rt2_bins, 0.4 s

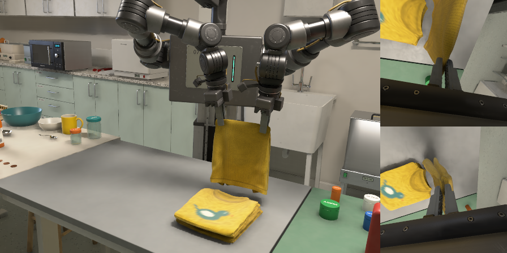R 336 64 1023, -17 16 -97, -93 30 21, 7. L 382 205 1023, -23 -3 -97, -93 30 21, 7. Base. Camera 1486 173 1318, -95 -18 -27, -20 98 3

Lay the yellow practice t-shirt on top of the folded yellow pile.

0 128 129 116 128 128 128 241 128 129 116 128 128 128 238 128 128 128
